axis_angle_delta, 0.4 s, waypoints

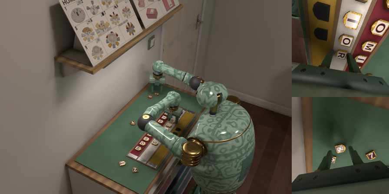R 682 -312 47, 0 0 -100, -85 -52 0, 51. L 422 -122 31, 2 -14 -99, 99 10 0, 43. Base. Camera -316 1269 1407, 45 -65 -61, -81 -59 3

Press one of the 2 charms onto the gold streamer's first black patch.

right position: 0.0 0.0 0.0
left position: 0.0 -0.1 1.2; rotation: -0.13 -0.95 -0.29 0.1
base: 0.0 0.0 0.0
